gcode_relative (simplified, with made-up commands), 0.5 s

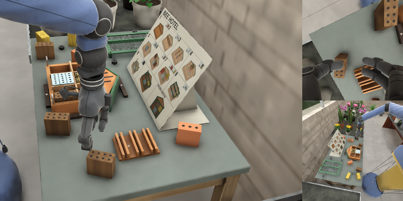R 491 -735 95, -2 -2 -100, 58 82 -3, 46, tips 0 -35 158, 15 33 161, -15 34 160. Base. Camera 282 -1409 754, 40 70 -60, 89 -45 7

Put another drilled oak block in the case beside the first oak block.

G91 G1 X2.2 Y-47.6 Z-13.8 A-0.2 B0.0 C-2.4 S46.2
